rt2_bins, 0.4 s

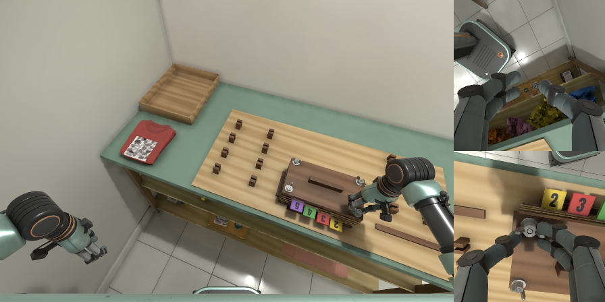R 394 -434 943, 0 0 -100, 16 99 0, 19, tips 0 -19 146, 12 18 147, -12 18 147. L 273 362 989, 0 0 -100, 79 61 0, 23, tips 0 21 146, 12 -19 147, -12 -20 147. Base. Head 0 54. Camera 125 0 1641, 58 0 -81, 0 -100 0

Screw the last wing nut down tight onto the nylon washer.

0 128 127 128 128 128 75 216 128 128 128 128 128 128 128 128 128 128 128 128 128 128 128 208 128 128 128 128 128 128 128 128 128 128 128 128 128 128
